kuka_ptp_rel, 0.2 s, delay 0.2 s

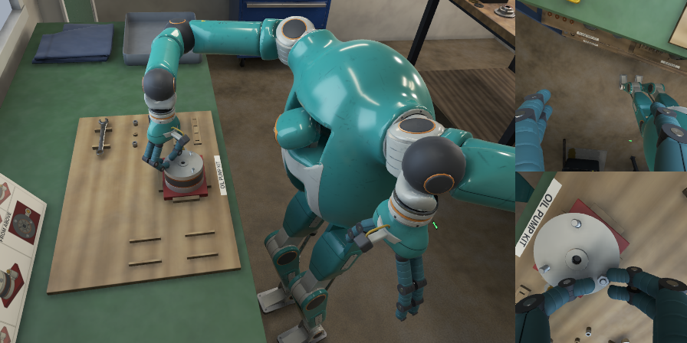R joints 79 56 -58 110 86 -96 42, 433 -154 91, 0 1 -100, 89 46 1, 13, tips 0 -16 129, 12 14 131, -12 15 130. L joints 95 128 -61 134 -57 96 -59, 233 399 265, 1 0 -100, 0 -100 0, 126, tips 0 75 145, 12 -74 147, -12 -74 147. Torso joints 471. Base. Camera 602 619 822, -36 -62 -69, -90 43 7

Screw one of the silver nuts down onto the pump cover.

R: PTP_REL {A1 0.23, A2 -0.03, A3 -0.29, A4 -0.39, A5 0.20, A6 0.03, A7 -23.17}
